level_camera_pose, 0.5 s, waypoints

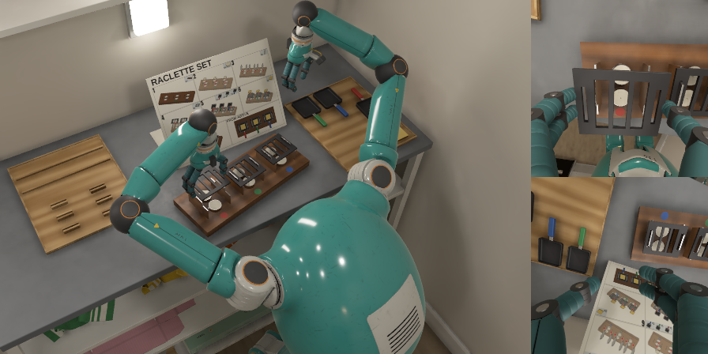R 145 1177 1382, -1 100 0, -59 0 -80, 46, tips 0 -32 145, 12 31 146, -12 31 147. L -114 1305 1083, 1 100 1, 75 -1 66, 98, tips 0 59 146, 12 -56 147, -12 -56 147. Base. Camera 1431, 3 76 65, 100 -4 0
R536794595499600500441500420046t500500500i500500500m500500500 L472826521501600501575499566098t500500500i500500500m500500500 B500500500

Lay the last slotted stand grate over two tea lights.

R536794595500600501441500419047 L472826521500600500575499566084t500478500i500518500m500517500 B504489525
